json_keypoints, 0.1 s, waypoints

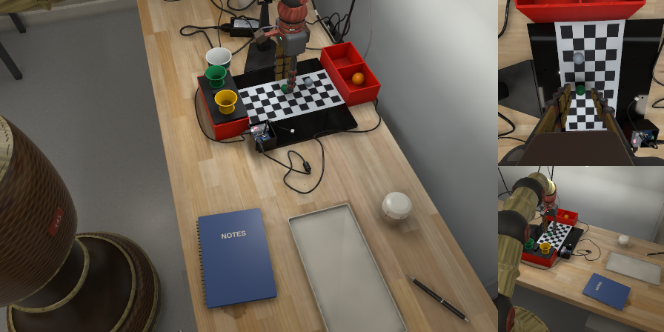R 691 488 61, 0 0 -100, 39 -92 0, 44. Base. Camera 665 -321 836, -6 55 -83, 100 9 -1
{"arm": {"points": [690.6, 488.2, 180.6, 678.7, 517.4, 60.5, 703.6, 458.9, 60.6]}, "base": [0.0, 0.0, 0.000]}

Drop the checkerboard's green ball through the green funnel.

{"arm": {"points": [690.1, 488.9, 156.6, 677.9, 518.1, 36.6, 702.7, 459.5, 36.6]}, "base": [0.5, 0.4, 0.000]}
